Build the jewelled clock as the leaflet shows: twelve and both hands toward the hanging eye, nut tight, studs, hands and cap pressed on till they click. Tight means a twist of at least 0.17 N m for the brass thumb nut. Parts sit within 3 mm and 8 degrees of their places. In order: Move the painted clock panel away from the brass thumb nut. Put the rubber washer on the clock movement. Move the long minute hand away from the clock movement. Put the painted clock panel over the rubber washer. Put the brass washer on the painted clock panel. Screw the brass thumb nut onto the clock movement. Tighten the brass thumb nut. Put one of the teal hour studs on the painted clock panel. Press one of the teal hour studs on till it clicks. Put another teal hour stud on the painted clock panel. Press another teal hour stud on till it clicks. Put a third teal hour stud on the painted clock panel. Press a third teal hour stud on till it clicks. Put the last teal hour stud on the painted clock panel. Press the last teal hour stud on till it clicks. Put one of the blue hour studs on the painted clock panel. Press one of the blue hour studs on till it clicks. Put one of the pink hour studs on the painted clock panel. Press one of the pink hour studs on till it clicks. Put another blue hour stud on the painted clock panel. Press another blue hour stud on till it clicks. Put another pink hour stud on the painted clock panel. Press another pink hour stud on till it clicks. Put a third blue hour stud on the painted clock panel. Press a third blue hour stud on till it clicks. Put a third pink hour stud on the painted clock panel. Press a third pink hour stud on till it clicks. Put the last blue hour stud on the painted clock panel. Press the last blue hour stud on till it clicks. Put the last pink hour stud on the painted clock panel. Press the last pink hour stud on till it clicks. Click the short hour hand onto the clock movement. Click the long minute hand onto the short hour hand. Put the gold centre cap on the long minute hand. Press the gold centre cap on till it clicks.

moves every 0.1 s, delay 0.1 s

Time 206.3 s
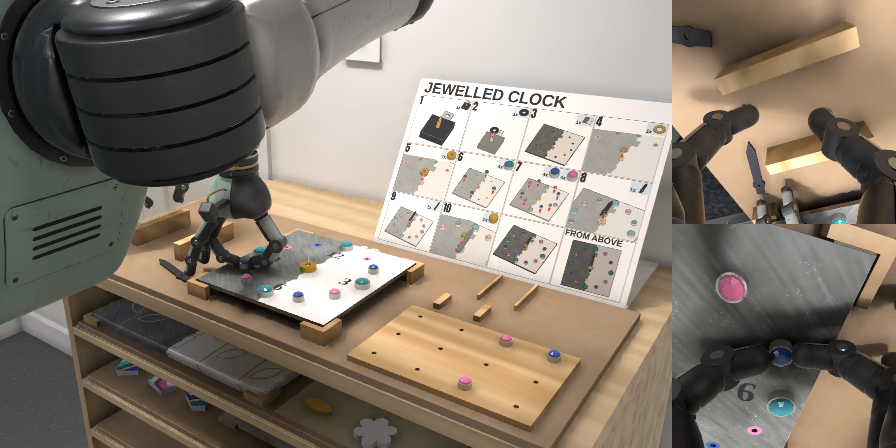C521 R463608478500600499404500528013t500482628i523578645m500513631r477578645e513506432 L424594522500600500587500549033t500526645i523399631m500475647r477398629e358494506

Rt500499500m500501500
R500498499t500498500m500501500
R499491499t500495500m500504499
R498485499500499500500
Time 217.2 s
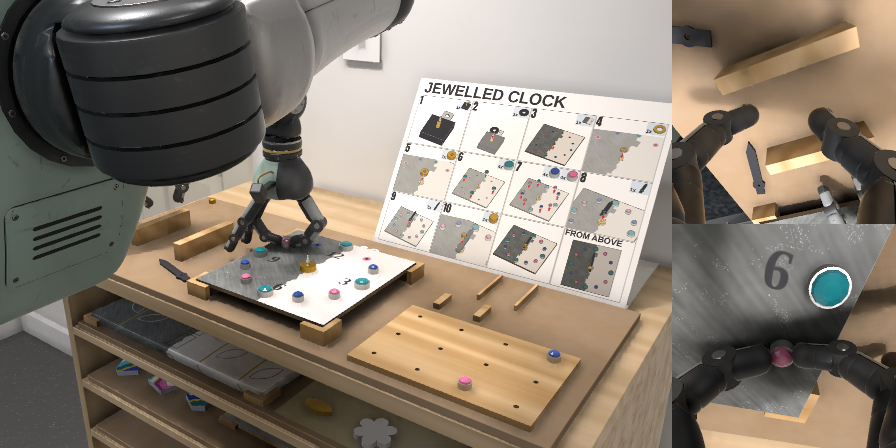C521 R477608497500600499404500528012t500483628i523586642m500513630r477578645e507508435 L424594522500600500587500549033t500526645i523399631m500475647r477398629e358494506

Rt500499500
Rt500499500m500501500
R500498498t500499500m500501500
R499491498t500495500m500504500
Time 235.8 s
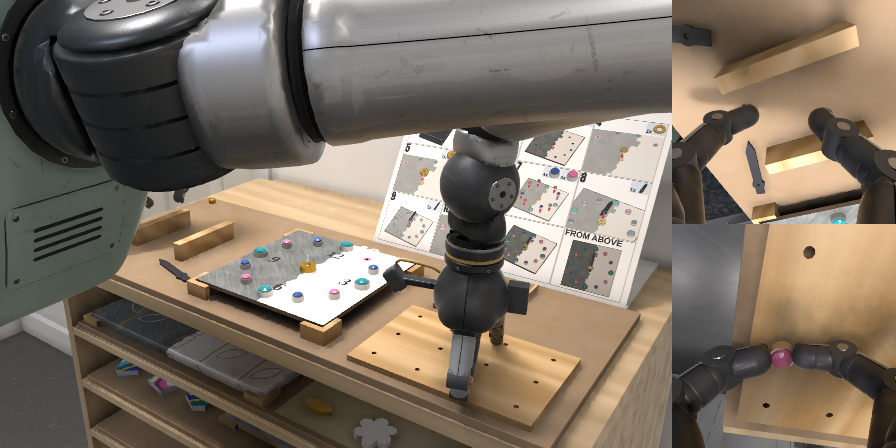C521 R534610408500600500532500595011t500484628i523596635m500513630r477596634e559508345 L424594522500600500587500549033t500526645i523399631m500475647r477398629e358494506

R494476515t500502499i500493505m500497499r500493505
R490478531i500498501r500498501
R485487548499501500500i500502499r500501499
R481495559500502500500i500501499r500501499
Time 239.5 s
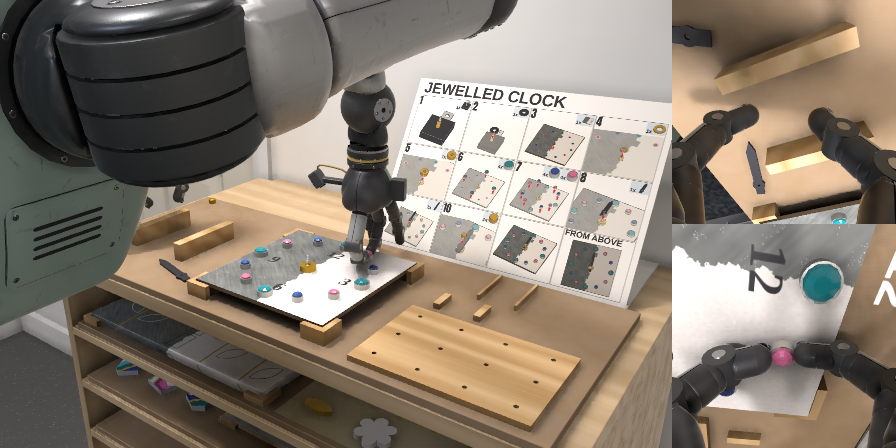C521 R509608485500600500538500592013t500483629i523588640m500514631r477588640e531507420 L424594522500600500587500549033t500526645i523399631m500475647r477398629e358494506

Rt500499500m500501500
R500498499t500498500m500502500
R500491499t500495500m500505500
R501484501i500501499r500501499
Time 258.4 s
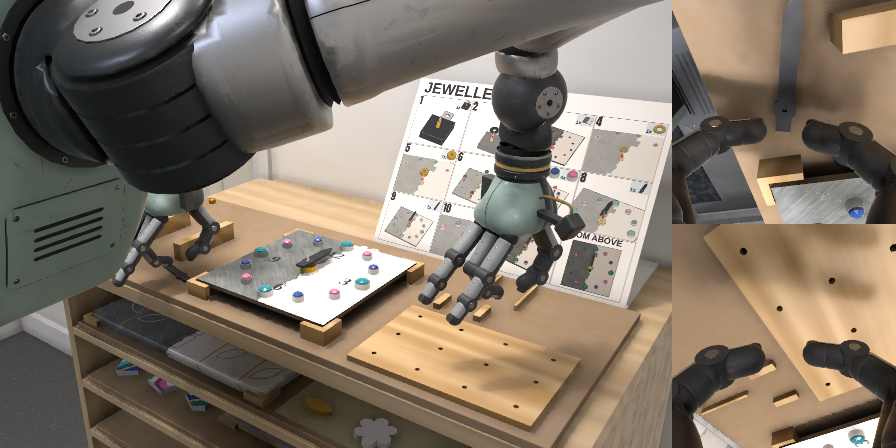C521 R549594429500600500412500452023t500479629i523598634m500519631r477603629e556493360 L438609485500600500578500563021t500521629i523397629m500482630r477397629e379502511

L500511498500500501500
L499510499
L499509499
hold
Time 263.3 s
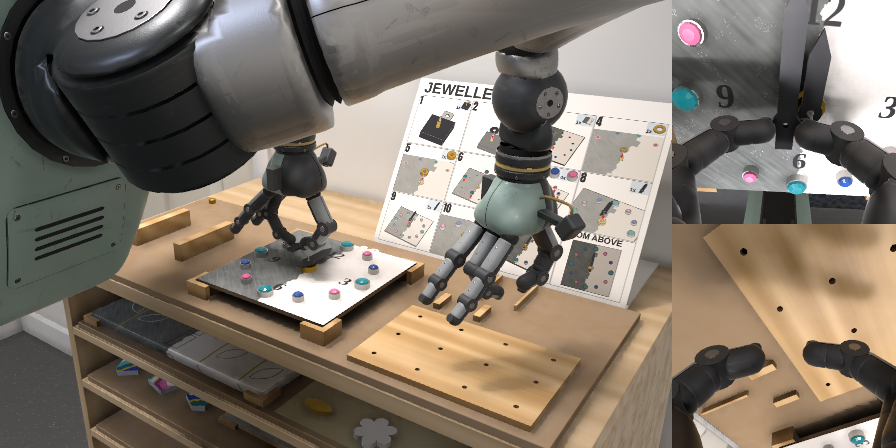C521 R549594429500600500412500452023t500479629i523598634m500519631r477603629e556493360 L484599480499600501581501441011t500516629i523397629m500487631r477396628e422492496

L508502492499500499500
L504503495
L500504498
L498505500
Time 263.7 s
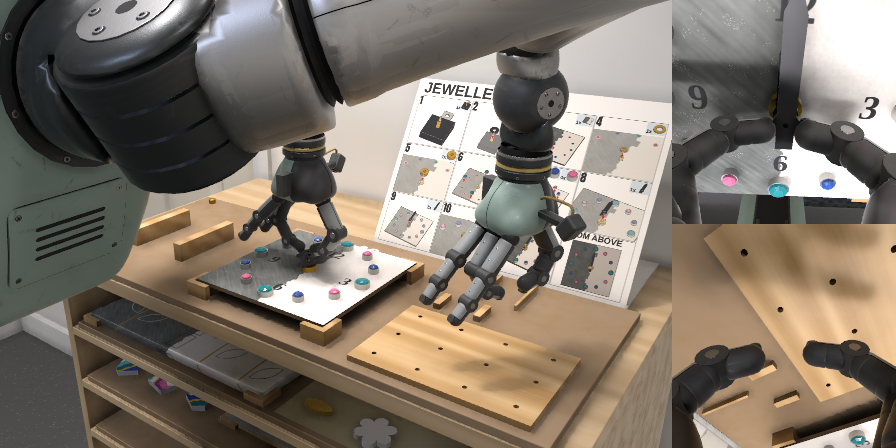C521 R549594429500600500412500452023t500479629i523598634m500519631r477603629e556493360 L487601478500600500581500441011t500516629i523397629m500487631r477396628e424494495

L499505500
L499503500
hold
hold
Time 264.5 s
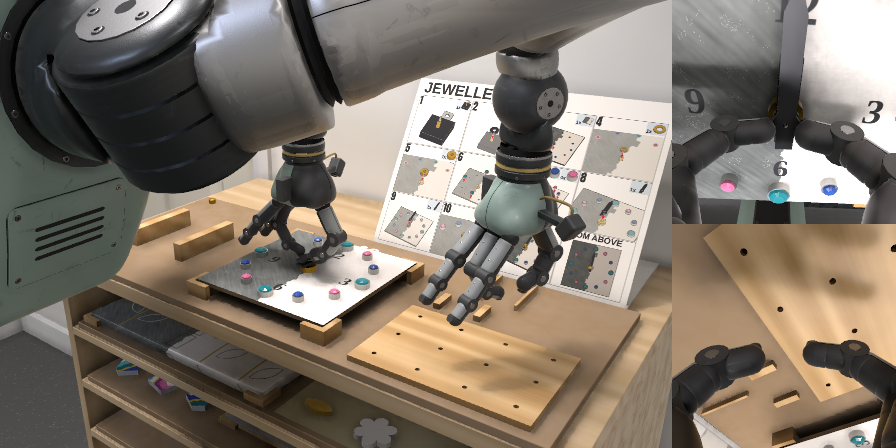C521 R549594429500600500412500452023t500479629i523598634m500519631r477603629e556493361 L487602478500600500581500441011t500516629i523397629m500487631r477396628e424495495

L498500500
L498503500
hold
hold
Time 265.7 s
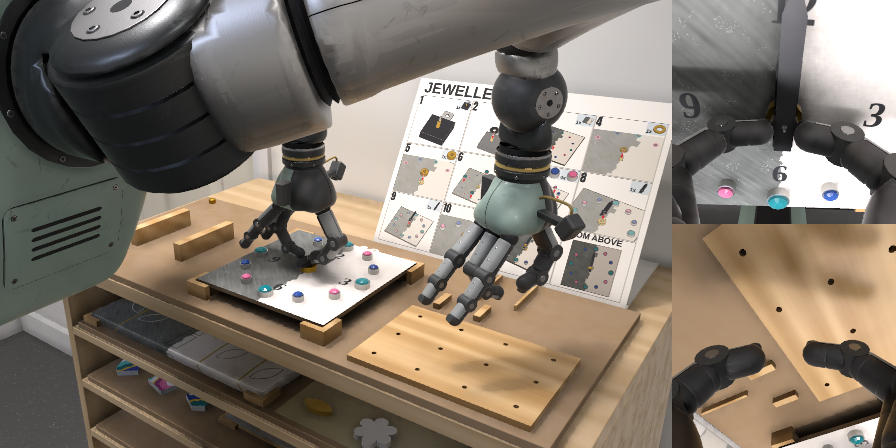C521 R549594428500600500412500452023t500479629i523598634m500519631r477603629e556493361 L487604478500600500581500441012t500516628i523397629m500486629r477396628e425496495

L498510500
Lt500492497m500513495
L498509501500501500500t500498499m500505499
Lt500501500m500501500
Lm500500501
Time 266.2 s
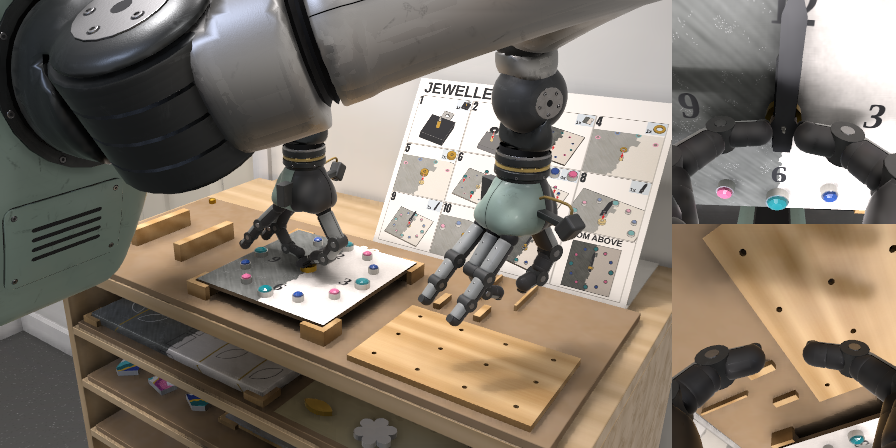C521 R549594429500600500412500452023t500479629i523598634m500519631r477603629e556493361 L487604478501600500580500440013t500516626i523397629m500485628r477396628e425496495

L498506500t500501501
L498498500500499500500t500502501m500499501
L497489500500499500500t500502501m500498501
L498482500t500502501
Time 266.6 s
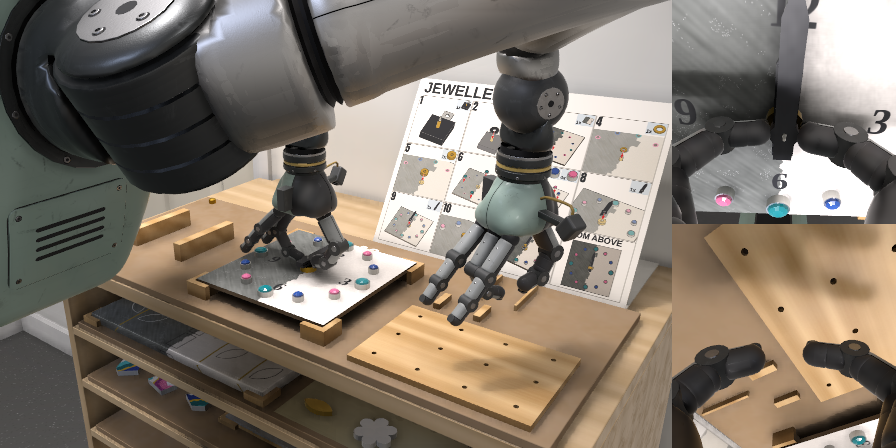C521 R550594429500600500412500452023t500479629i523598634m500519631r477603629e556493360 L487605478500600500581500441016t500518627i523397629m500484629r477396628e424496495

L498478499
L498480499m500499501r500501501
L499484500t500501501m500498501
L499491500t500501501
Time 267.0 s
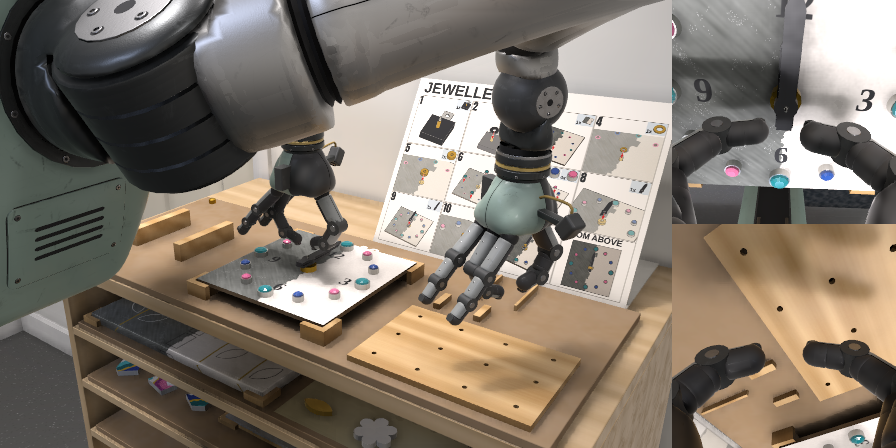C521 R549594429500600500412500452023t500479629i523598634m500519631r477603629e556493360 L487596478500600500581500441019t500519628i523397629m500483630r477397628e422491495

Lt500501501i500501500
hold
hold
L498495501500499500500i500499500
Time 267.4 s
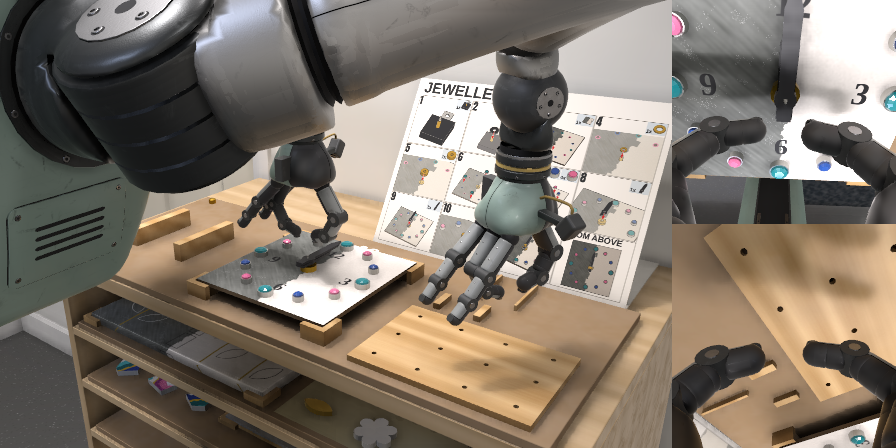C521 R549594429500600500412500452023t500479629i523598634m500519631r477603629e556493360 L487595478500600500581500441021t500520629i523398629m500481630r477397629e422490495

L496491504500497500500i500500501
L491494514500489500500i500500501e491497504
L485500525500479500500
L479504535500471500500
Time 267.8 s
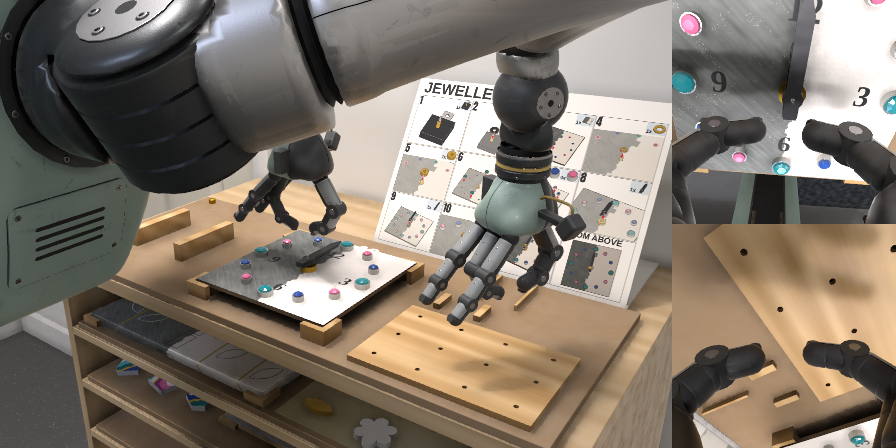C521 R549594429500600500412500452023t500479629i523598634m500519631r477603629e556493360 L485593481500600500585500448022t500521629i523397629m500481630r477397629e420489496

L475506542500464500500i500499499
L474506544500463500500i500498498
L474505545500463500500
L474505544500462500500
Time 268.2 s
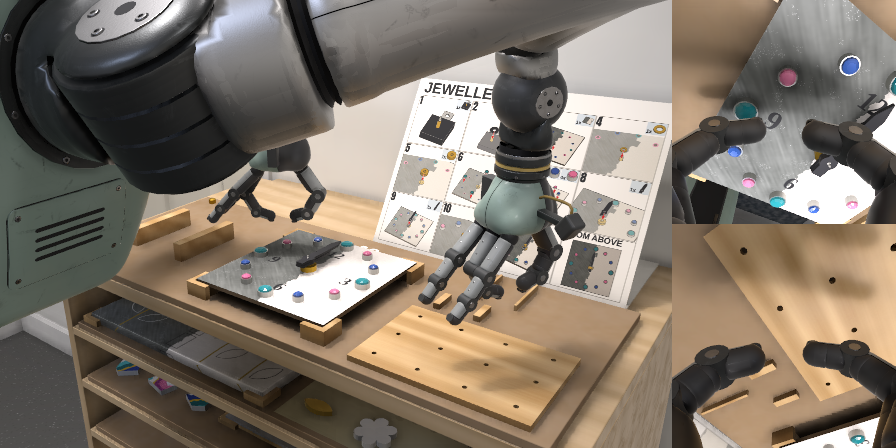C521 R549594429500600500412500452023t500479629i523598634m500519631r477603629e556493360 L474595500500600500600500502022t500521629i523399631m500481630r477397629e405495504

L473505546500461500500
L473506546500462500500e479509508
L473506545500462500500
L474505545501462500500
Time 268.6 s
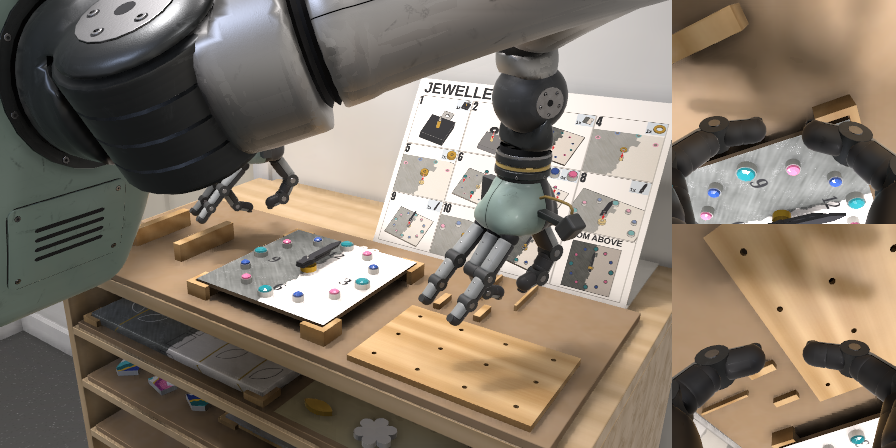C521 R549594429500600500412500452023t500479629i523598634m500519631r477603629e556493360 L462598520500600499582500557022t500521629i523399631m500481630r477397629e394499509

L474506545501462501500
L474506546500461500500
L475505545500462500500
L474505545500462500500
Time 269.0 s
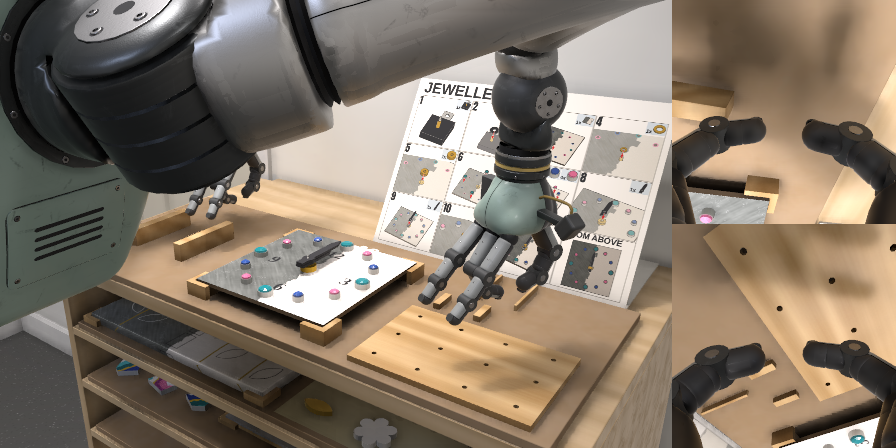C521 R549594429500600500412500452023t500479629i523598634m500519631r477603629e556493360 L453601537500600500543500590022t500521629i523399631m500481630r477397629e389503510

L475505544501463500500
L475506543501463500500
L476506542500464500500
L481507533500472500500
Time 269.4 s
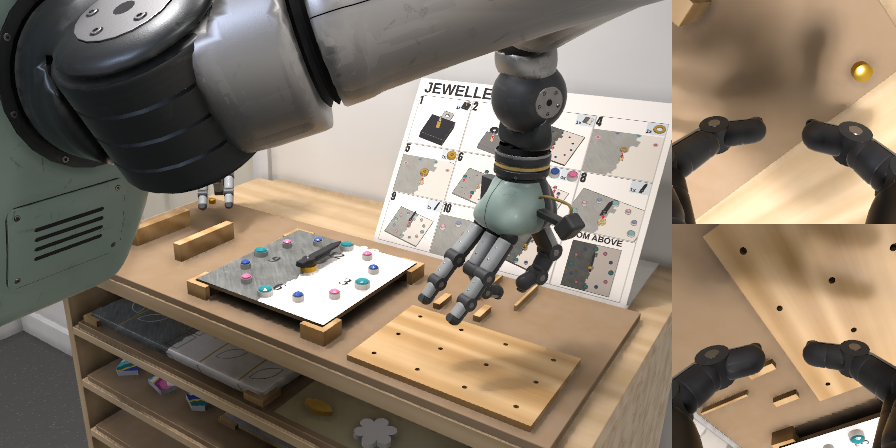C521 R549594429500600500412500452023t500479629i523598634m500519631r477603629e556493360 L441603557500600500485500599022t500521629i523399631m500481630r477397629e388509511

L485507523501480500500
L492504511501490501500
L497500503501497500500
L499499498501500500500
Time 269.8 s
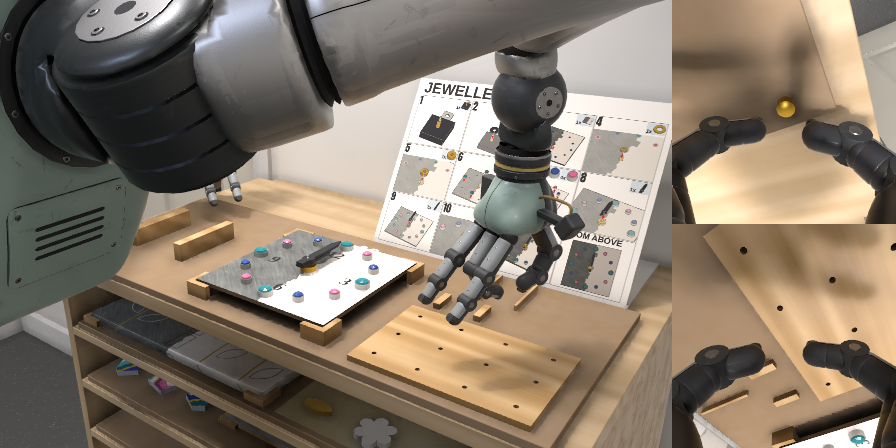C521 R549594429500600500412500452023t500479629i523598634m500519631r477603629e556493360 L435606569500600499455500589022t500521629i523399631m500481630r477397629e393514511

L499499498
hold
hold
L500500498
hold
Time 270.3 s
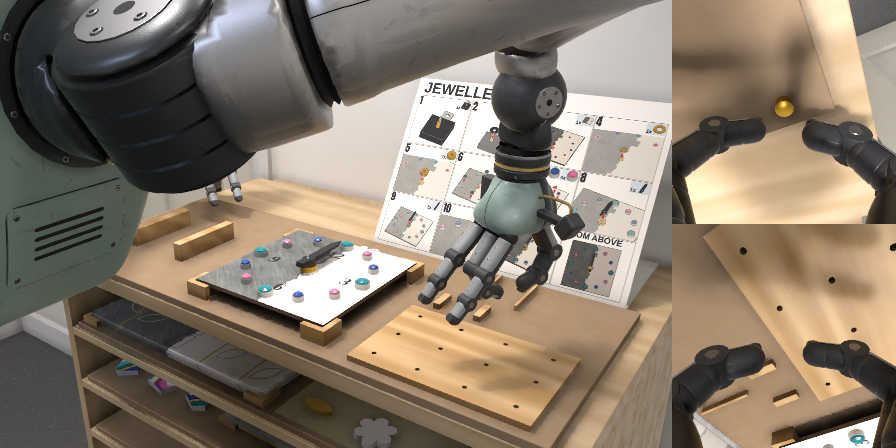C521 R549594429500600500412500452023t500479629i523598634m500519631r477603629e556493360 L435606568500600500455500589022t500521629i523399631m500481630r477397629e392514511

L500500498
hold
hold
hold
L499504498500498500500
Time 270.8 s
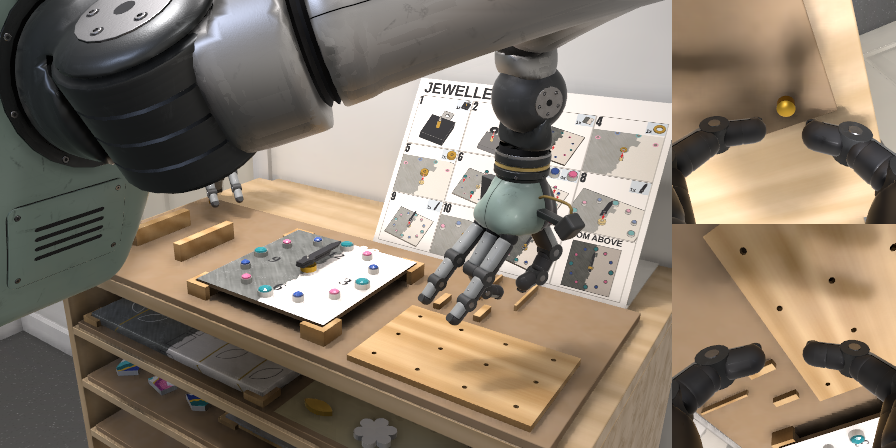C521 R549594429500600500412500452023t500479629i523598634m500519631r477603629e556493360 L435607568500600500455500589022t500521629i523399631m500481630r477397629e392515511

L499510499500496500500
L499512499500496500500
L499511499500497500500
L499510499
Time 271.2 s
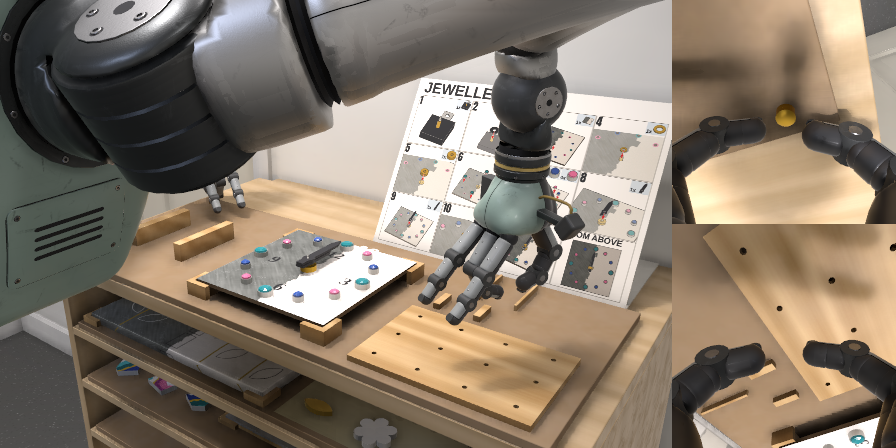C521 R549594429500600500412500452023t500479629i523598634m500519631r477603629e556493360 L435611568500600500451500587022t500521629i523399631m500481630r477397629e394518511

L499508499
L499504498
L499501498i500498498
hold
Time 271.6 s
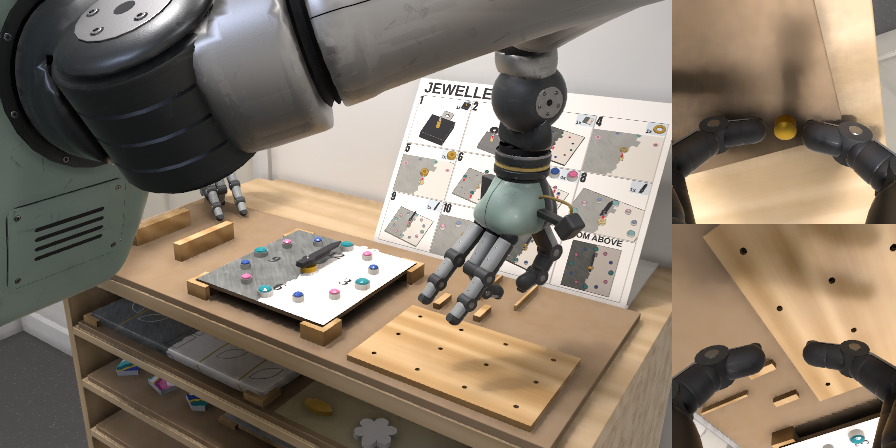C521 R549594429500600500412500452023t500479629i523598634m500519631r477603629e556493360 L435613568500600500450500587022t500520629i523399631m500481630r477397629e395519511

Lm500500501
Lt500499500m500501500
Lt500495500m500505500
L499499499
hold
Lt500497500m500505500
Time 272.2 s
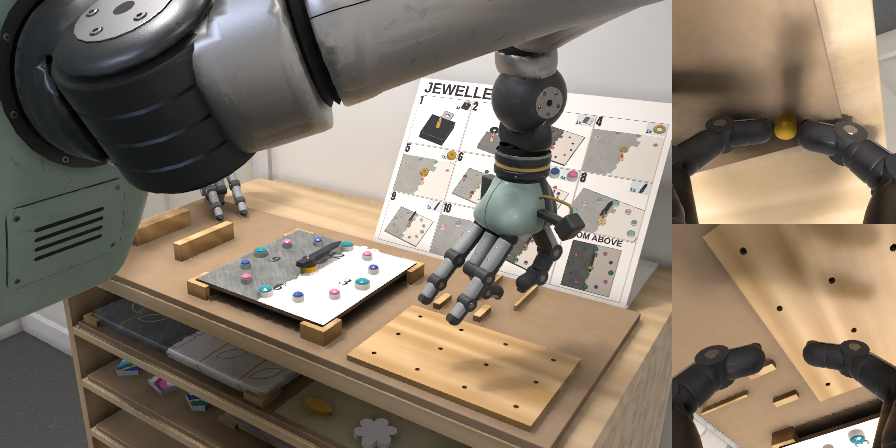C521 R549594429500600500412500452023t500479629i523598634m500519631r477603629e556493360 L435613569500600500450500587013t500516629i523399631m500486630r477397629e395519511

Lt500497500
Lt500502500m500500501
L498500498t500499498i500499499m500504497r500502502
L498499498t500495496i500502502m500509494r500506505
L499497498t500492495i500506505m500513492r500506505
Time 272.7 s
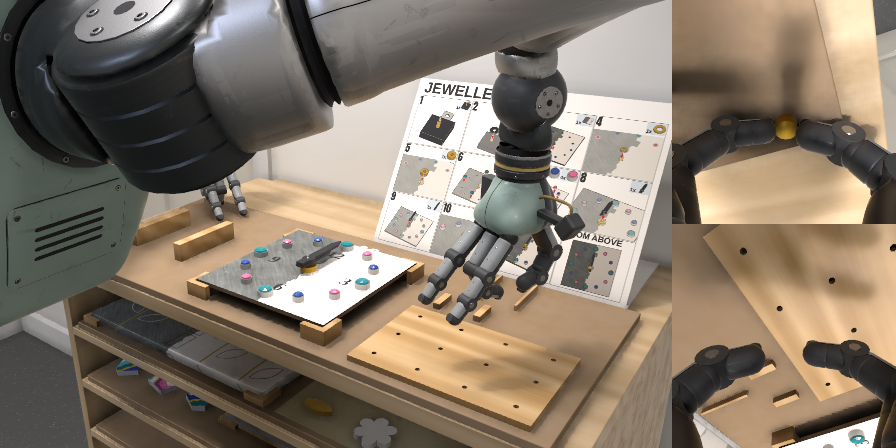C521 R549594429500600500412500452023t500479629i523598634m500519631r477603629e556493360 L435613568500600500450500587010t500516628i523400631m500489629r477399631e394519511

L499492499i500508506m500511494r500506505
L499485499t500492497i500508506m500512495r500506505
L499478498i500506504m500512494r500506505
L500468498t500492497i500507504r500507505
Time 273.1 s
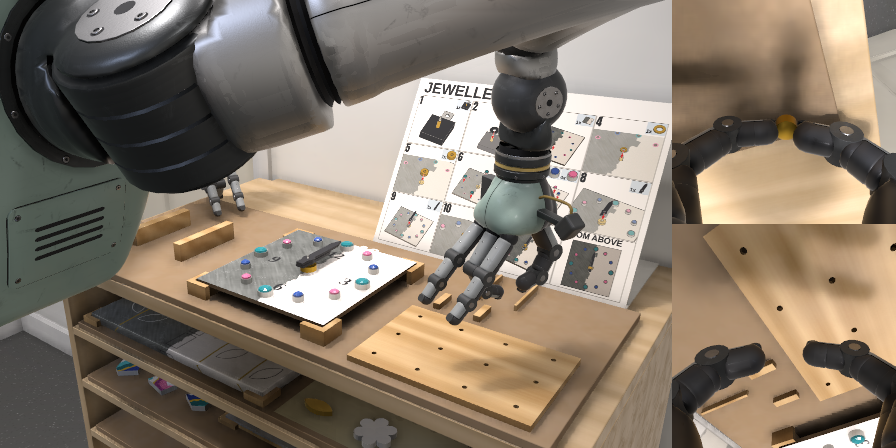C521 R549594429500600500412500452023t500479629i523598634m500519631r477603629e556493360 L435608568500600500450500587008t500515628i523408638m500489630r477406637e393516511

L501462494t500495498i500507504m500509495e500474498
L511469477t500497499i500507504m500506497e493471498
L520482460500501500500i500507504r500503502e491479499
L525492450r500503502e495486499
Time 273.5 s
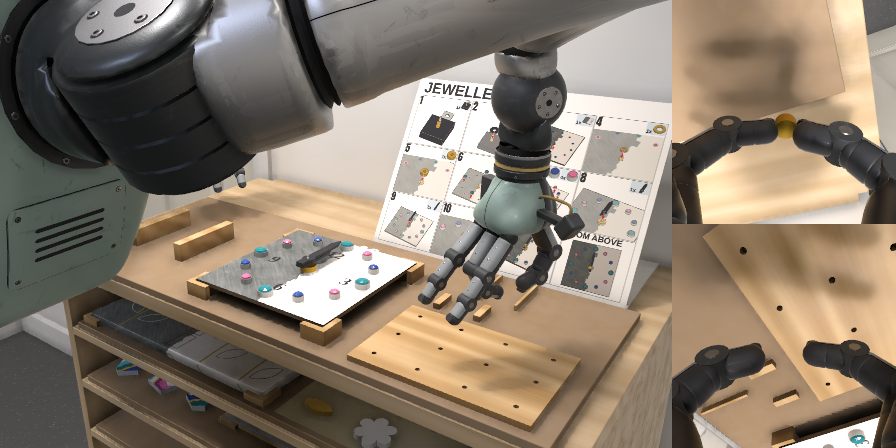C521 R549594429500600500412500452023t500479629i523598634m500519631r477603629e556494360 L439596562500600500450500587009t500515628i523416642m500489630r477411640e390506510

L527497447499501500500t500496498m500507496e501492499
L529499445499502500500t500495497m500509495e508490497
L529500446499502500500t500496498i500501500m500507496e513490496
L528499446500502500500t500495497m500508495e517494496
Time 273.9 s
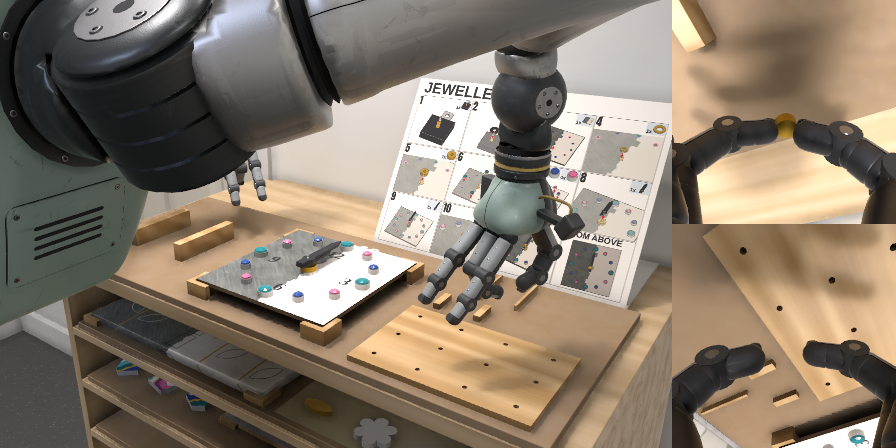C521 R549594429500600500412500452023t500479629i523598634m500519631r477603629e556493360 L453595537499600500453500588009t500515629i523420645m500489630r477414642e389499509

L529499445500502500500t500496498i500501500m500507497
L528499446499502500500i500502501m500505497
L529500445e527496493
L528500446499502500500e530492490
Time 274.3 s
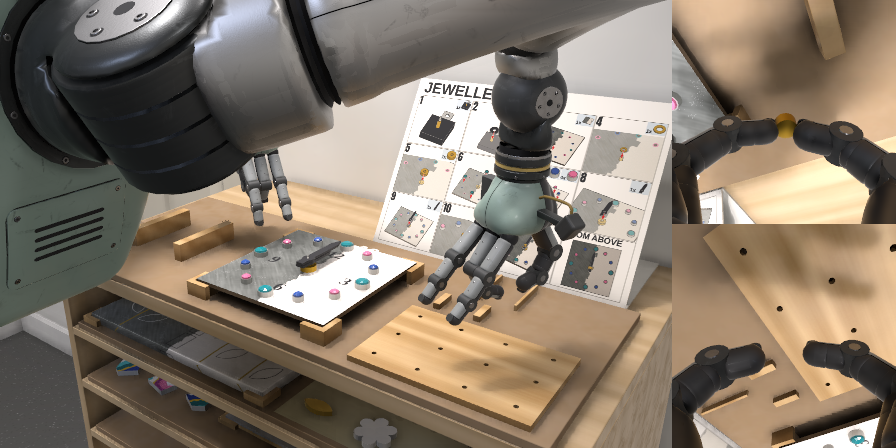C521 R549594429500600500412500452023t500479629i523598634m500519631r477603629e556493360 L467595513499600500455499589009t500515629i523422645m500489630r477414642e398498507

L528499446m500506497e533494488
L527499447499502500500e533500488
L528499446e535502486
L526500449500502499500e534503485
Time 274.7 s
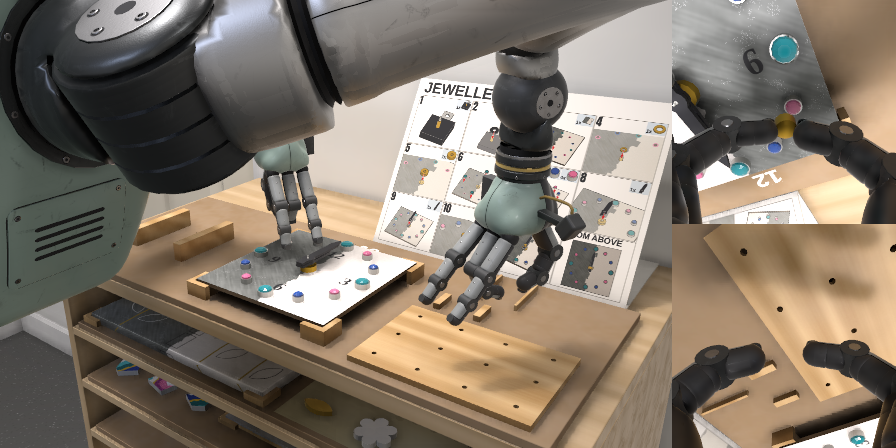C521 R549594429500600500412500452023t500479629i523598634m500519631r477603629e556493360 L480595490499600500457500591009t500515629i523422645m500489630r477414642e413496502

L523501456e532504484
L514509472
L506516487
L500512496
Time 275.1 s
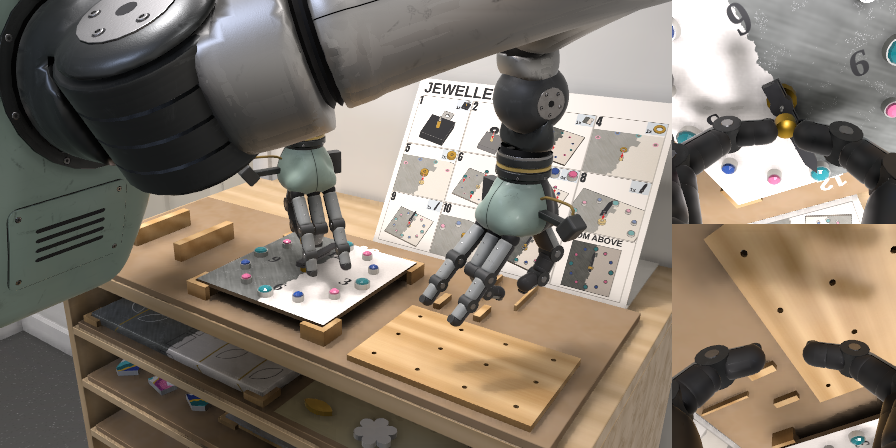C521 R550594429500600500412500452023t500479629i523598634m500519631r477603629e556493360 L487599477499600501459499591009t500515629i523422645m500489630r477414642e423499497

L498504499499501500500
hold
L499499499
hold
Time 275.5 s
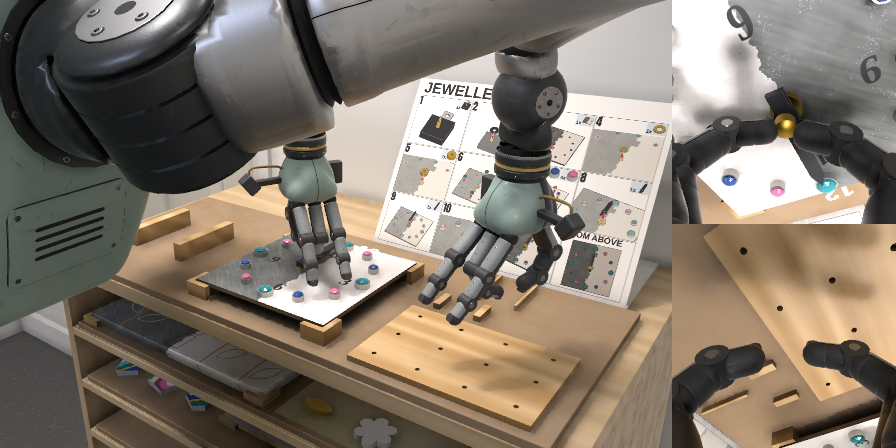C521 R549594429500600500412500452023t500479629i523598634m500519631r477603629e556493360 L487600477499600500459500591009t500515629i523422645m500489630r477414642e423500497

hold
hold
L498499501
hold
hold
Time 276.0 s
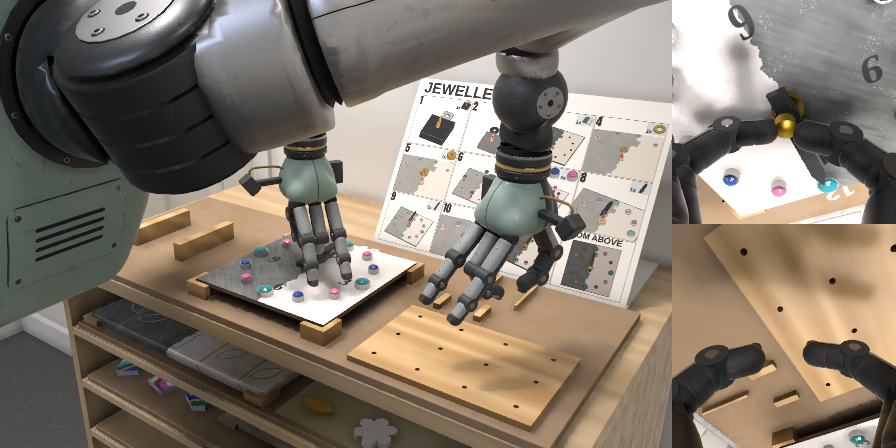C521 R549594429500600500412500452023t500479629i523598634m500519631r477603629e556493360 L487600477499600500459500591009t500515629i523422645m500489630r477414642e423500497

hold
L500501500
L501503501501500499500
L500504500
L499503500
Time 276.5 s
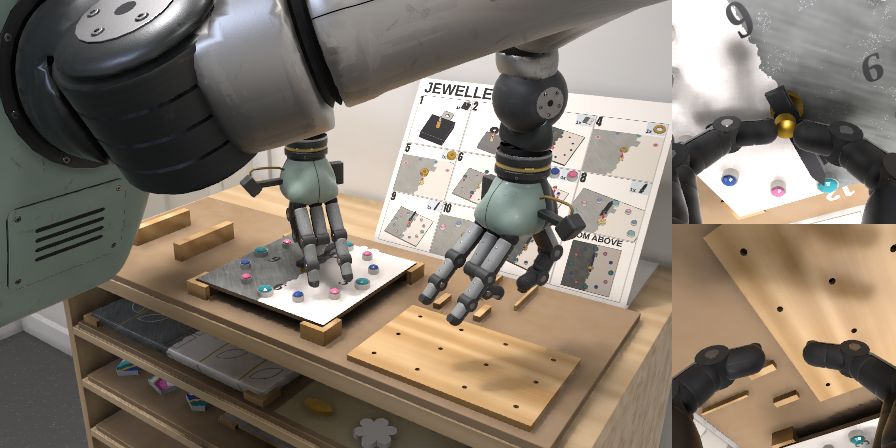C521 R549594429500600500412500452023t500479629i523598634m500519631r477603629e556493360 L488601478500600500459500591009t500515629i523422645m500489630r477414642e423501497

hold
hold
hold
L498499501
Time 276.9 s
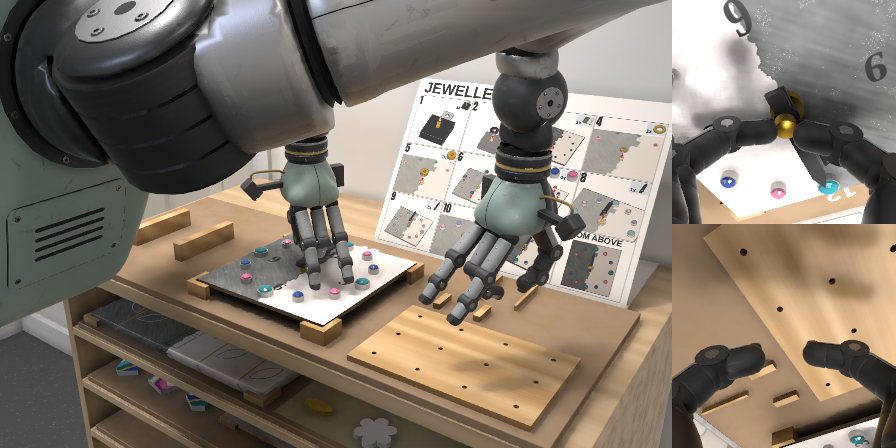C521 R549594429500600500412500452023t500479629i523598634m500519631r477603629e556493360 L488601477500600501459499591009t500515628i523422645m500488630r477414642e423501497

hold
hold
L499500500
L499501500
